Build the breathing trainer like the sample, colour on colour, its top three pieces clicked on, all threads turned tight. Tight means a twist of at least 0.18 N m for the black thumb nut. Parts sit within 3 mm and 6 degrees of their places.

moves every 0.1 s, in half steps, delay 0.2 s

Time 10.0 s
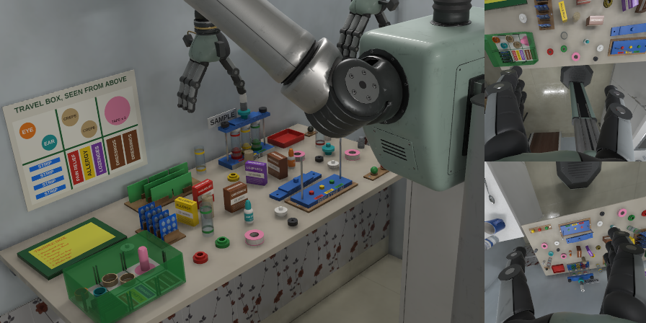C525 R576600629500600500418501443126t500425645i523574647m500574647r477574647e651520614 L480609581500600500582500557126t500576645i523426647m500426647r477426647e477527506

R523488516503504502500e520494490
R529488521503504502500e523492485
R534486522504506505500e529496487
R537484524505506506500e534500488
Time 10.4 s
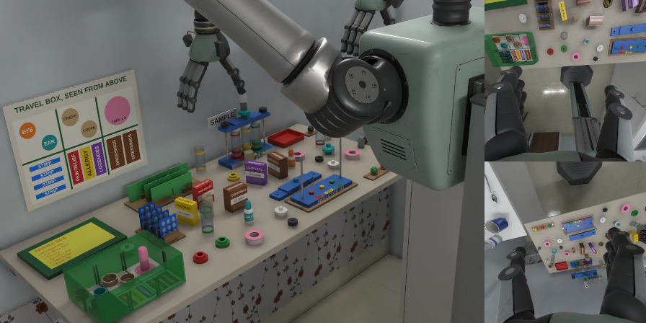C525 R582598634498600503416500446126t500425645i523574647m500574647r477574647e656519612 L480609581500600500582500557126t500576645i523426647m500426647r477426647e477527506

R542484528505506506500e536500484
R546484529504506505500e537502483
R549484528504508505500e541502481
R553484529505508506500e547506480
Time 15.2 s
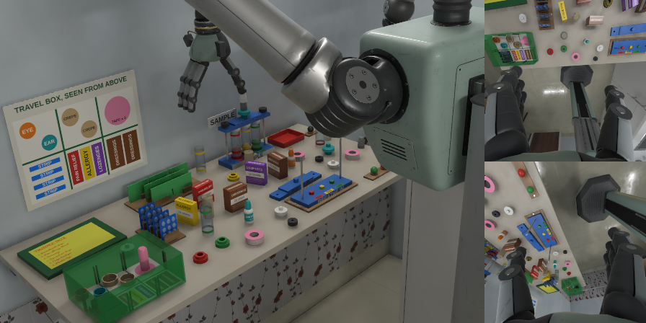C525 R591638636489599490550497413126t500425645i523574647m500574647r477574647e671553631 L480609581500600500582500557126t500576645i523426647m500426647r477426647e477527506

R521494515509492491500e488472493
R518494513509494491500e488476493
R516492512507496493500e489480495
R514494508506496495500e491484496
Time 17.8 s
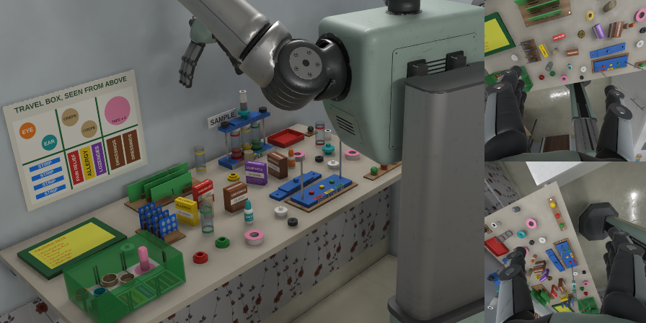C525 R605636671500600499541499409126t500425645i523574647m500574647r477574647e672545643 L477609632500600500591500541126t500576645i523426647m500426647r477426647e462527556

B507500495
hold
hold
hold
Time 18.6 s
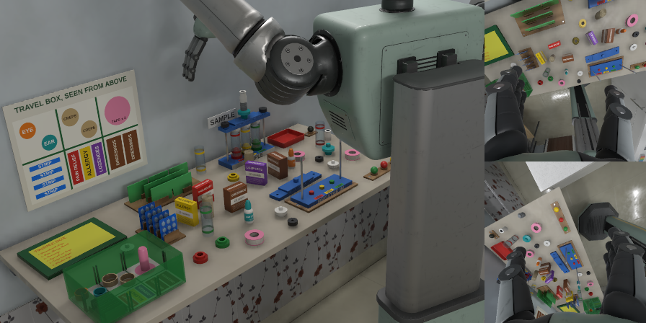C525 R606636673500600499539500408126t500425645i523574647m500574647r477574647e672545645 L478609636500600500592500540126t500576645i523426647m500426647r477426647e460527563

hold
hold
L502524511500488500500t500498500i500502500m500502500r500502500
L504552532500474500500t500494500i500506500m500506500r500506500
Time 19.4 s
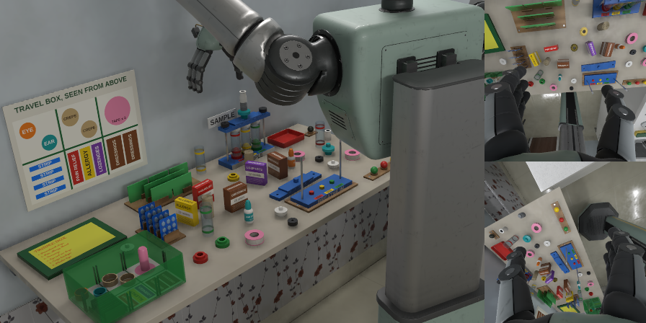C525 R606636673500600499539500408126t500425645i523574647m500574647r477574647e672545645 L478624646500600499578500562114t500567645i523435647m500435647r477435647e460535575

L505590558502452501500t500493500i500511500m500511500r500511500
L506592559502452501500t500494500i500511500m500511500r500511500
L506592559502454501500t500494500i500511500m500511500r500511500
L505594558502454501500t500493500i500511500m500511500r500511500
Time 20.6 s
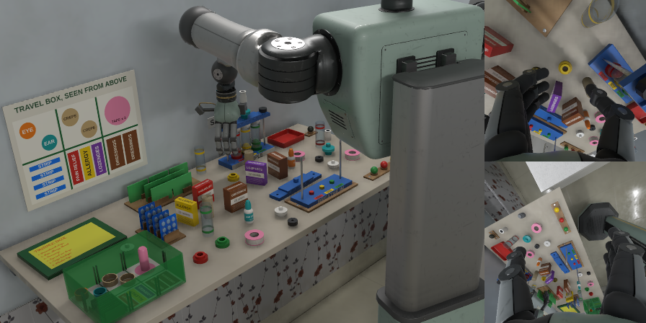C525 R606636672500600500539500408126t500425645i523574647m500574647r477574647e672545645 L481686675500600499516501599055t500539645i523467647m500467647r477467647e473579608

L501516496t500498500i500501500m500501500r500501500
Lt500498500
Lt500501501i500496501m500496501r500496501
hold
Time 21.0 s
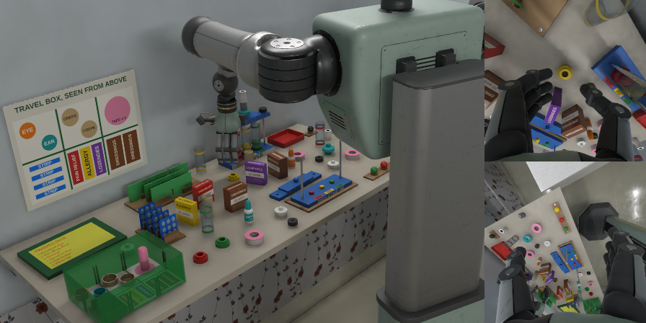C525 R606636673500600499539500408126t500425645i523574647m500574647r477574647e672545645 L481689675500600500516500599047t500534644i523470646m500470646r477470646e474582608

hold
hold
L500500497
hold
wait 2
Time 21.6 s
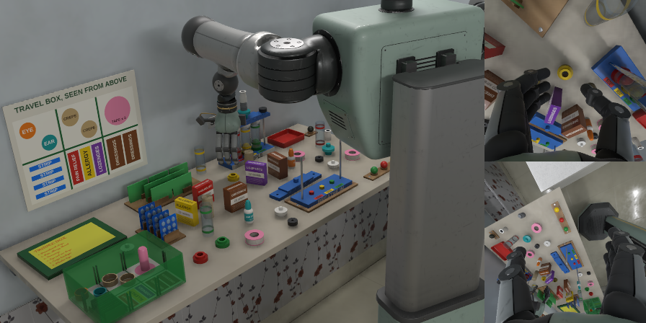C525 R606636673500600499539500408126t500425645i523574647m500574647r477574647e672545645 L481689675500600500516500599049t500534645i523468647m500468647r477468647e474582608

hold
hold
L499496494
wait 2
L499498494
hold
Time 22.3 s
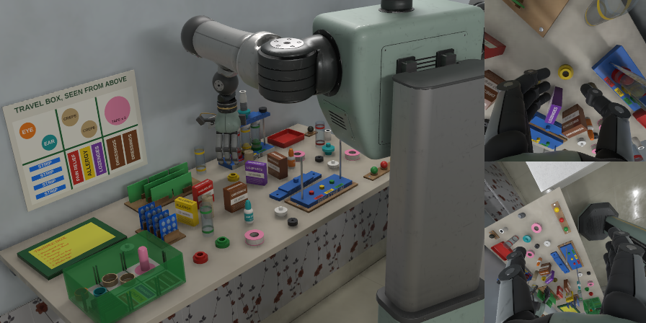C525 R606636673500600499539500408126t500425645i523574647m500574647r477574647e672545645 L481689675500600500516500599049t500534645i523468647m500468647r477468647e473582608

L500500497
L503508500
L504518501
L503534500
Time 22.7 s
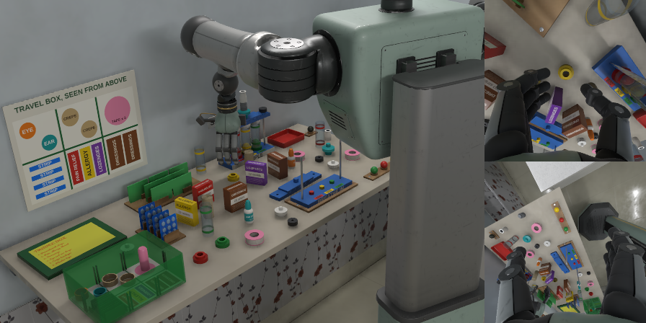C525 R606636673500600499539500408126t500425645i523574647m500574647r477574647e672545645 L481690675500600500516500599049t500534645i523468647m500468647r477468647e474583608

L502546497
L501548496
L500544497
L500534497501500498500
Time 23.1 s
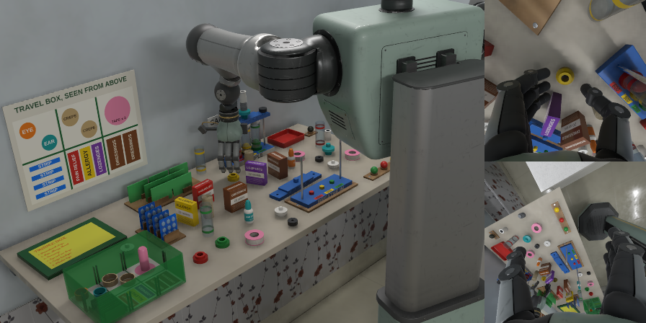C525 R606636673500600499539500408126t500425645i523574647m500574647r477574647e672545645 L482699675500600500516501599049t500534645i523468647m500468647r477468647e476589610

L499524494
L498510496
L500502497
hold
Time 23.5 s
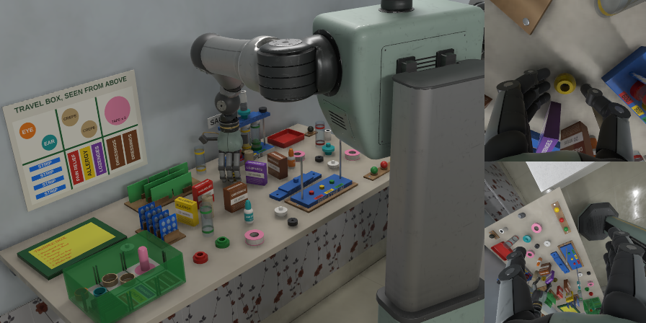C525 R606636673500600499539500408126t500425645i523574647m500574647r477574647e672545645 L482705675500600500516500599049t500534645i523468647m500468647r477468647e478594610

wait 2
L500500497
L500502497
L501504496
hold
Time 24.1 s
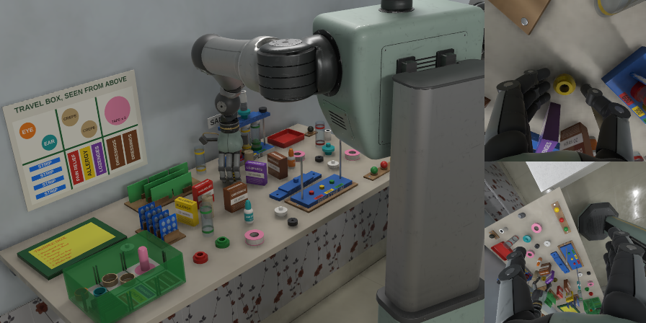C525 R606636673500600499539500408126t500425645i523574647m500574647r477574647e672545645 L482706675500600500516500599049t500534645i523468647m500468647r477468647e478594610

L500498497
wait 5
Li500501500m500501500r500501500
Lt500496500i500504500m500504500r500504500
Lt500492500i500508500m500508500r500508500
L499498494t500489500i500511500m500510500r500510500
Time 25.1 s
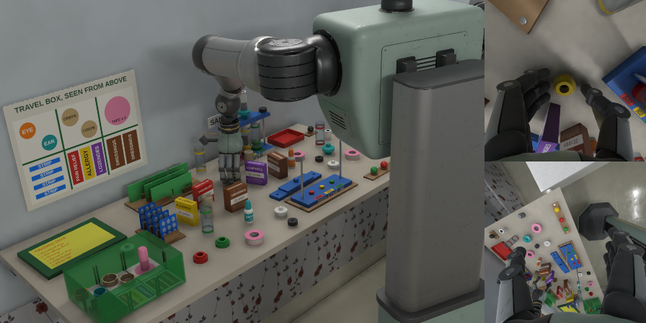C525 R606636673500600499539500408126t500425645i523574647m500574647r477574647e672545645 L482706675500600500516500599046t500533645i523470647m500470647r477470647e479594610

Lt500488500i500512500m500512500r500512500
Lt500494500i500503500m500503500r500501500
Lt500498499i500499499m500502499r500499499
L500500497t500496498i500498499m500504498r500499499
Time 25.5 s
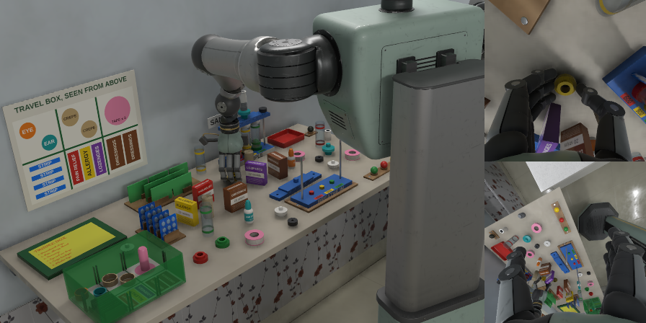C525 R606636673500600499539500408126t500425645i523574647m500574647r477574647e672545645 L482706675500600500516500599033t500526646i523480647m500475648r477479647e478594610

Lt500494497i500501499m500506498r500502499
hold
Lt500493498i500503499m500508498r500504499
L498482496i500503500r500503500
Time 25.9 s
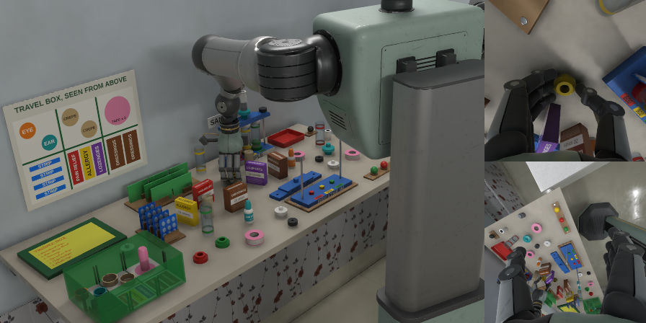C525 R606636673500600499539500408126t500425645i523574647m500574647r477574647e672545645 L482706675500600500516500599033t500525644i523479646m500474647r477479646e478594610

L498458496e490484497
L500424497m500509498e480466493
L501396496
L522394486500494500500
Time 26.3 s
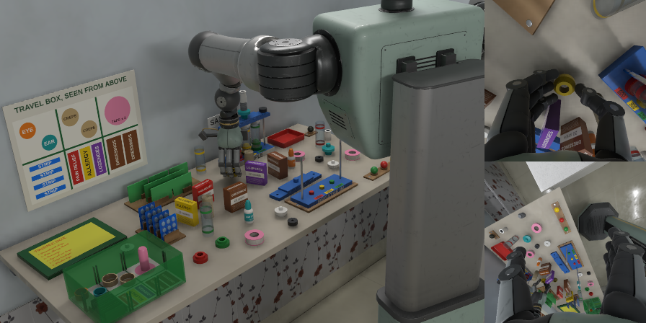C525 R606636673500600499539500408126t500425645i523574647m500574647r477574647e672545645 L482697675500600500516500599032t500524644i523482646m500474647r477482646e475589609

L554412470497488500500
L583442457497482500500e496460495
L601476450496476499500e508480503
L612498445496474499500
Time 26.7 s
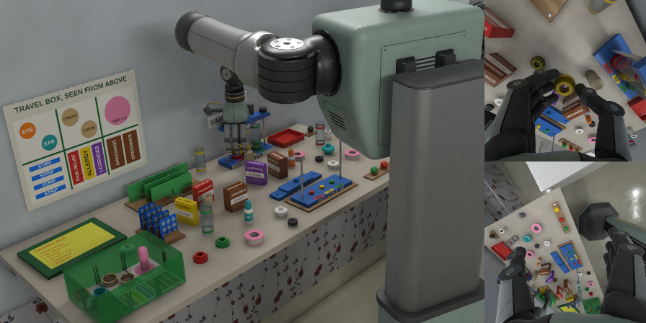C525 R606636672500600499539500408126t500425645i523574647m500574647r477574647e672545645 L495678668500600499505501600032t500524644i523482646m500474647r477482646e470577606

L614508445496474499500
L614516445497474498500
L610526444498474499500
L607530444498474499500e541526525
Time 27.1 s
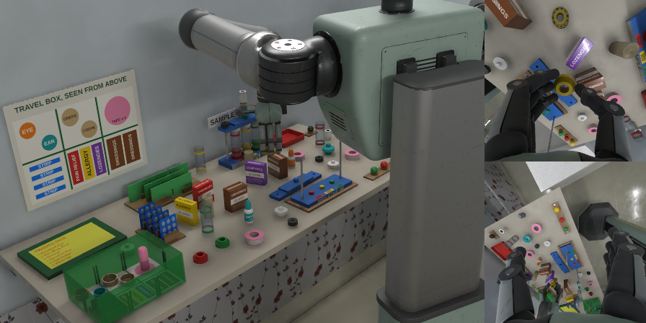C525 R606636673500600499539500408126t500425645i523574647m500574647r477574647e672545645 L518680658500600497488503599032t500524644i523482646m500474647r477482646e474579608

L609530446497474498500e549526531
L597538452497478498500
L579548459497482498500
L547552473498488499500
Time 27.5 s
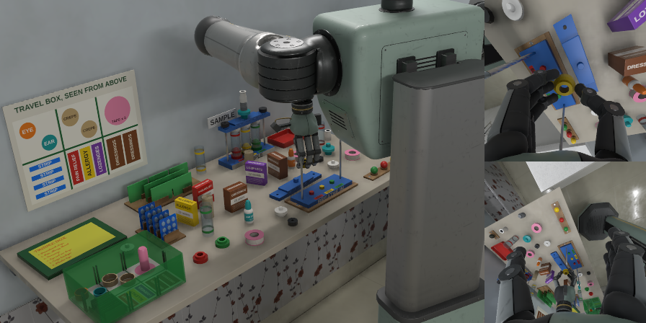C525 R606636673500600499539500408126t500425645i523574647m500574647r477574647e672544645 L543689646501600495468505595032t500524644i523482646m500474647r477482646e484586614

L517548487
L501532496
L497510498
hold
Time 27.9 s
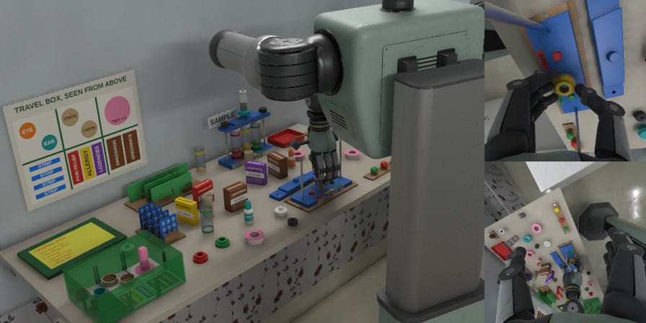C525 R606636673500600499539500408126t500425645i523574647m500574647r477574647e672544645 L547698644502600495465506593032t500524644i523482646m500474647r477482646e488594615

hold
hold
hold
hold
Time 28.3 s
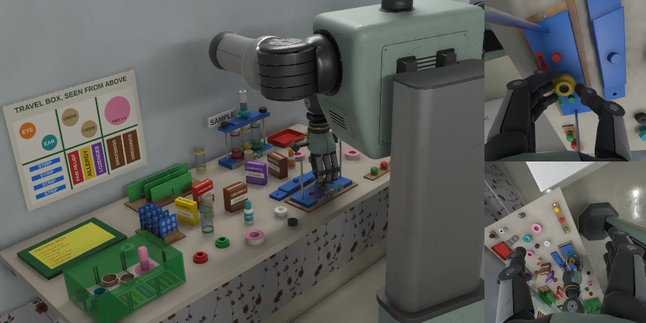C525 R606636673500600499539500408126t500425645i523574647m500574647r477574647e672545645 L547698644502600495465506594032t500524644i523482646m500474647r477482646e488594615

Lm500510498r500501500
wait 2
L500500497
hold
L498504496
L498506496
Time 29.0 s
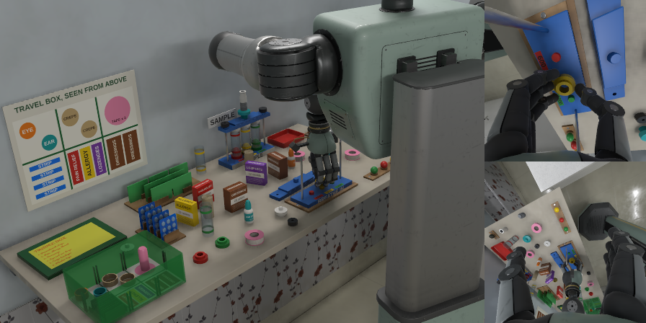C525 R606636673500600499539500408126t500425645i523574647m500574647r477574647e672544645 L547698644502600495465506593032t500524644i523482646m500475647r477483646e488594615

L498508496
L500506497
L500506497
L500506497
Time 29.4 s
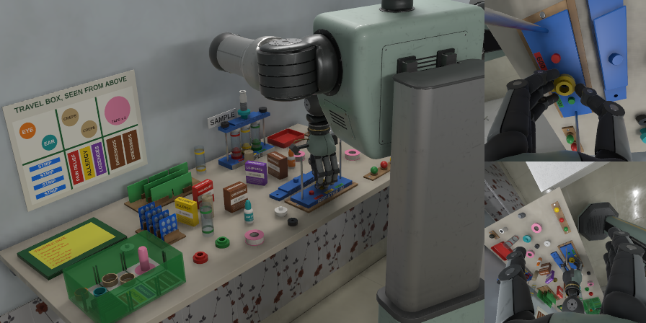C525 R606636673500600499539500408126t500425645i523574647m500574647r477574647e672544645 L547700644502600495465506593032t500524644i523482646m500475647r477483646e489595615

L500506497
L500506497
hold
L500498497
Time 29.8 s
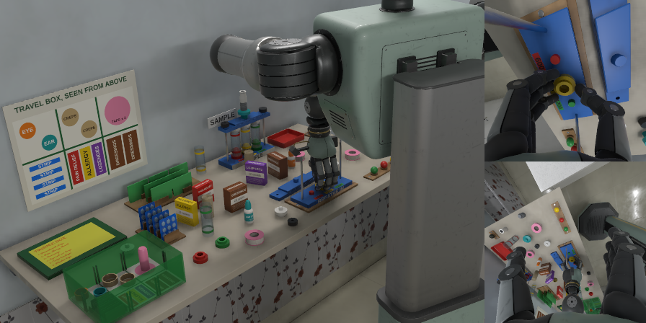C525 R606636673500600499539500408126t500425645i523574647m500574647r477574647e672544645 L547701644502600495465506593032t500524644i523482646m500475647r477483646e489596615

hold
Lt500494499i500501500m500511497
hold
hold
hold
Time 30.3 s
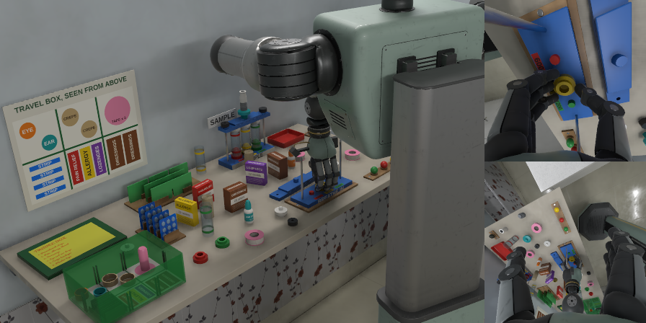C525 R606636673500600499539500408126t500425645i523574647m500574647r477574647e672544645 L547701644502600495465506593032t500524644i523482646m500475647r477483646e489596615

hold
Lt500497500m500505499
L498498496t500500499m500500501
Lt500501500i500499500m500499500r500499500
hold
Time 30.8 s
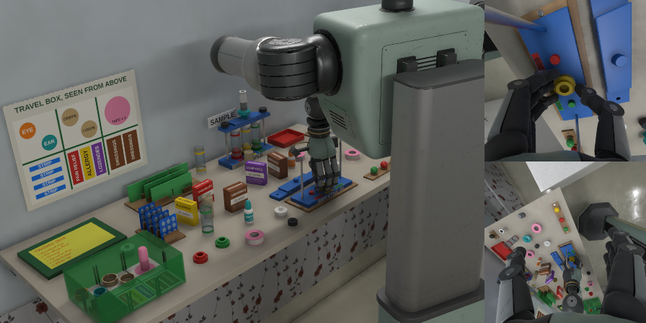C525 R606636673500600499539500408126t500425645i523574647m500574647r477574647e672544645 L547701644502600495465506594033t500525645i523483646m500474647r477483646e489596615

L500498497t500501500i500498500m500499499r500498500
Lt500502500i500497500m500499500r500497500
Lt500506500i500493500m500495500r500493500
Lt500509500i500488501m500493500r500488501
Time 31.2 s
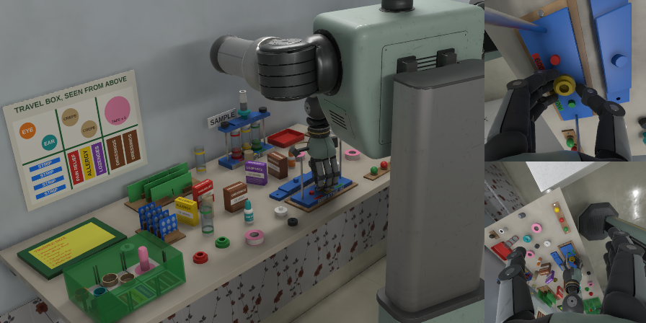C525 R606636673500600499539500408126t500425645i523574647m500574647r477574647e672544645 L547701644502600495465506593036t500526645i523481646m500472647r477481646e489596615

Lt500507500i500489501m500495499r500489501
Lt500504500m500498499
L498496499i500496500r500496500
L497490498
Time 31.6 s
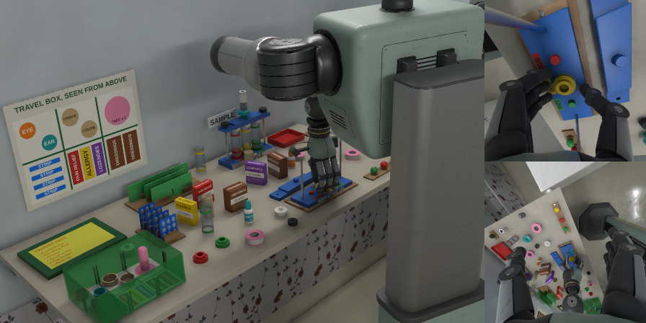C525 R606636673500600499539500408126t500425645i523574647m500574647r477574647e672544645 L547701644502600495465506593048t500533645i523470647m500467647r477470647e489596615

L496470495
L494446491
L486418485500498500500e476442495
L476398478e468414489
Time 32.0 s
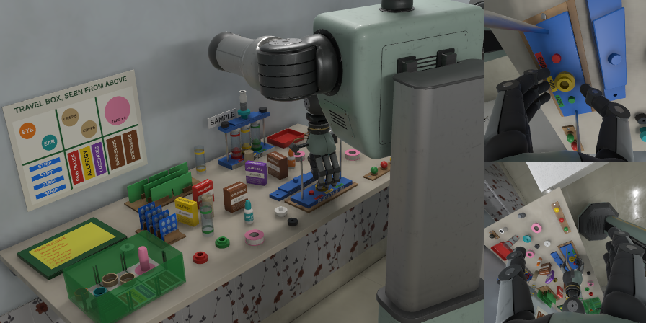C525 R606636673500600499539500408126t500425645i523574647m500574647r477574647e672544645 L546695643502600495465505594048t500534645i523468646m500467646r477468647e487592614

L465394467502498501500e461394479
L453406453500498500500e453402466
L437438437500498500500
L425476426500496500500
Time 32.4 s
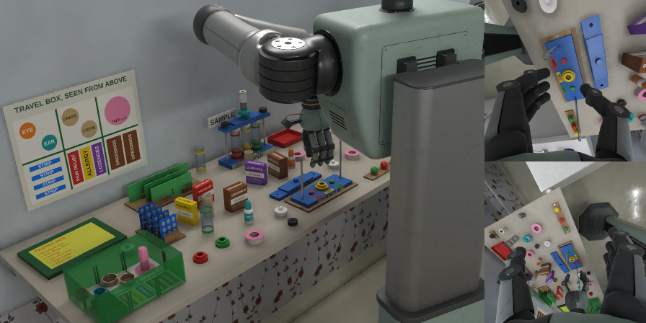C525 R606636673500600499539500408126t500425645i523574647m500574647r477574647e672544645 L539673636502600496463504593049t500534645i523468646m500467646r477468647e477571609

L416502422500496500500
L413520419500496500500
L416528419500496500500
L417528417500496503500e429514421
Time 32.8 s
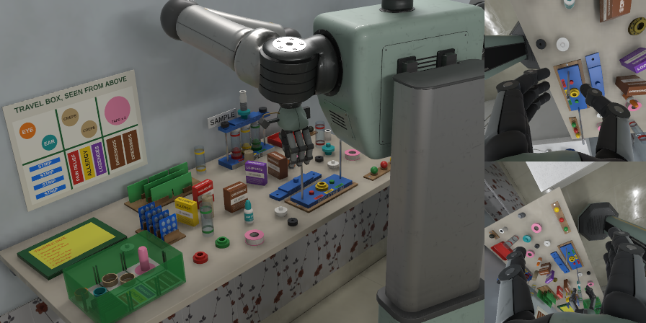C525 R606636673500600499540500408126t500425645i523574647m500574647r477574647e672545645 L519673618502600497460504592049t500534645i523468646m500467646r477468647e459570595

L418526418500496503500
L420526420502496501500
L418528418502496501500
L416526419500496500500
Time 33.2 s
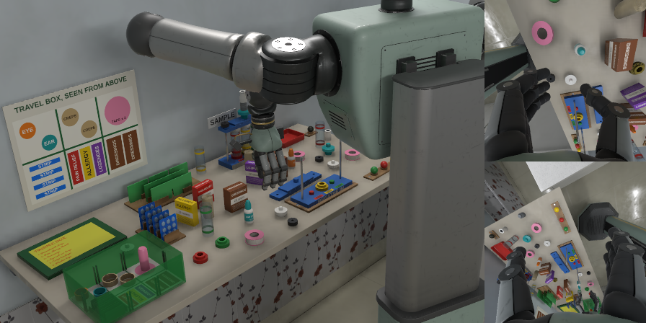C525 R606636673500600499539500408126t500425645i523574647m500574647r477574647e672545645 L500679601501600498458502591049t500534645i523468646m500467646r477468647e443574575

L416526419500496500500
L416528419500496503500
L420530422502496504500e485538351
L420534422502496501500
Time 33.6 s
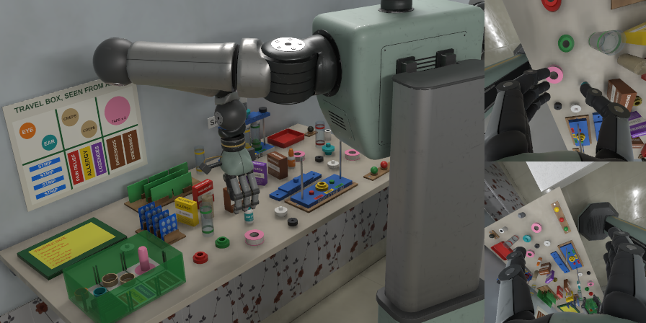C525 R605636672500600499539500408126t500425645i523574647m500574647r477574647e672545645 L484685585501600499455502590049t500534645i523468646m500467646r477468647e433581544

L427538427502496501500
L438536440
L451530452500498503500
L466520468
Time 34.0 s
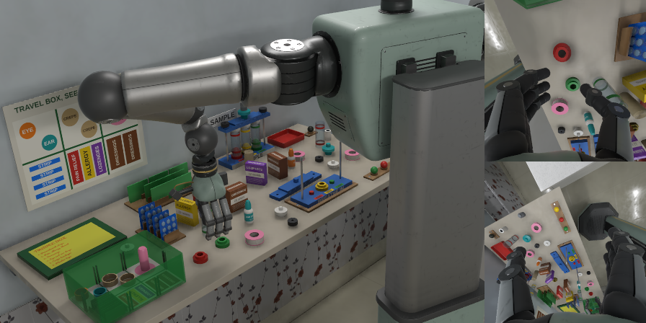C525 R605636672500600500539500408126t500425645i523574647m500574647r477574647e672545645 L467693570501600500453501588049t500534645i523468646m500467646r477468647e435588513

L483510483
L496502495
hold
hold
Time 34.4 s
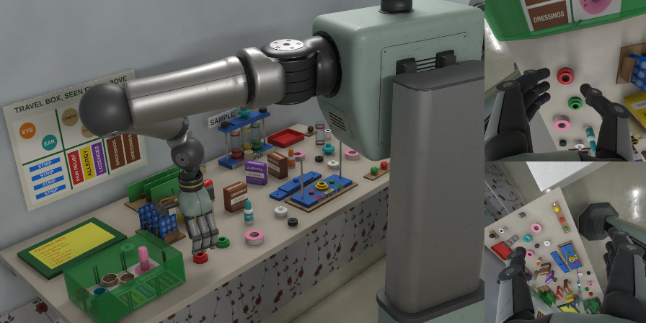C525 R605636673500600499539500408126t500425645i523574647m500574647r477574647e672545645 L462696566500600500453500588049t500534645i523468646m500467646r477468647e437589506

hold
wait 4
L503498502
hold
hold
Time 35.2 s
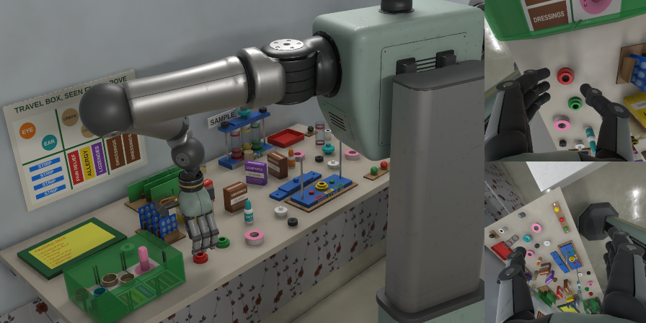C525 R605636672500600500539500408126t500425645i523574647m500574647r477574647e672545645 L463696566500600500453500588049t500534645i523468646m500467646r477468647e437589507

hold
L503506502
L504512505
L503522502
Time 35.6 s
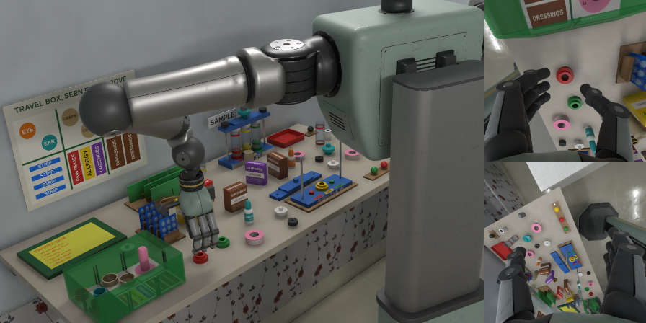C525 R605636672500600500539500408126t500425645i523574647m500574647r477574647e672545645 L463696566500600500453500588049t500534645i523468646m500467646r477468647e437589508

L503530500
L500532497
L501526498
L501520498
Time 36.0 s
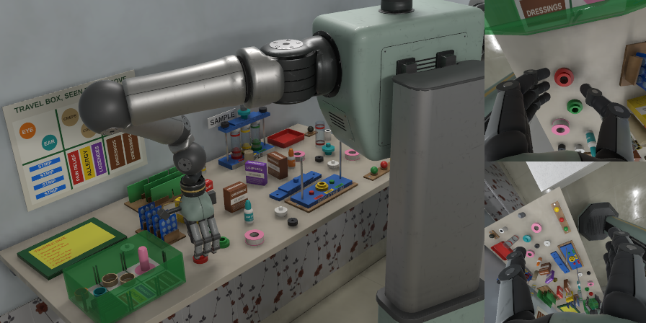C525 R605636673500600500539500408126t500425645i523574647m500574647r477574647e672545645 L463702567500600500453500588049t500534645i523468646m500467646r477468647e435589512

L502514497
L501508498
L501502498
hold
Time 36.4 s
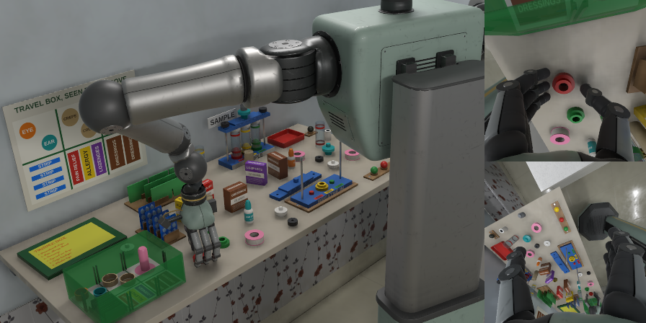C525 R605636672500600500539500408126t500425645i523574647m500574647r477574647e672545645 L463706567500600500453500588049t500534645i523468646m500467646r477468647e435590514

hold
hold
L501502498
L501504498
L501498498
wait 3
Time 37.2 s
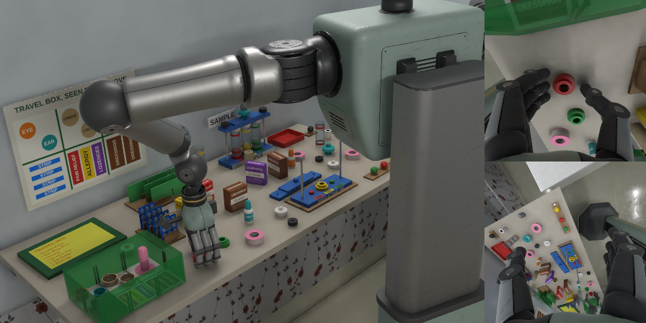C525 R606636672500600499539500408126t500425645i523574647m500574647r477574647e672545645 L463707567500600500453500588048t500534645i523468646m500467646r477468646e435590514

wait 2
Lt500498500i500502500m500502500r500502500
Lt500494500i500506500m500505500r500506500
Lt500491500i500509500m500509500r500509500
Lt500489500i500511500m500511500r500511500
Lt500488500i500511500m500511500r500511500
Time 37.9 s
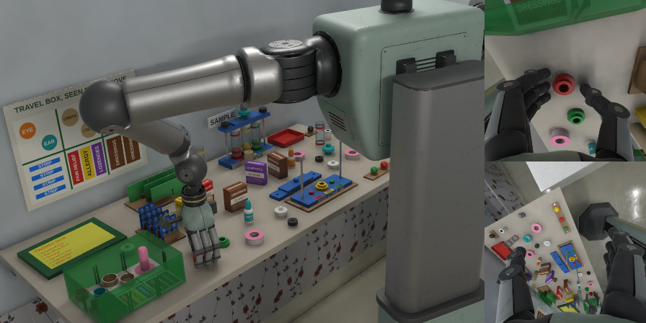C525 R605636672500600500539500408126t500425645i523574647m500574647r477574647e672545645 L463707567500600500453500588040t500530645i523473646m500472646r477473646e435590514

Lt500499500i500499500m500499500r500499500
Lt500497499i500498500m500501499r500498500
Lt500495497i500499499m500504498r500499499
Lt500494497
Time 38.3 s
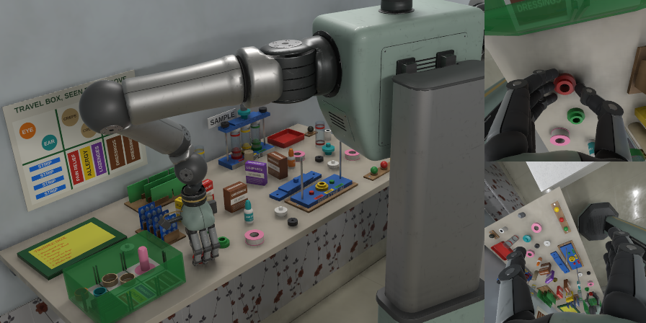C525 R606636672500600500539500408126t500425645i523574647m500574647r477574647e672545645 L463706567500600500453500588033t500525645i523479646m500474647r477479646e435590514

Lt500493498i500504499m500508499r500504499
L501492498
L503470500
L508446506m500509498
